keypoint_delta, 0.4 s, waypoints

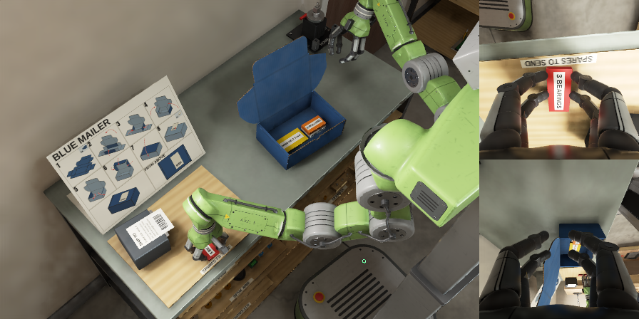R 335 1147 1183, -31 93 -22, 60 1 -80, 29, tips 18 -23 147, 18 23 146, -18 23 146, -18 -23 147. L -94 1312 567, 0 100 0, -77 0 -63, 34, tips 19 25 146, 18 -25 146, -18 -24 146, -18 26 146. Base. Camera 1338, 0 83 55, 100 0 0

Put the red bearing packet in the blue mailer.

R500500500497500503502500496t500500499i500501499m500500501r500500499 L511420518513500510490500491t500483494i500525491m500525490r500474490 B500500500
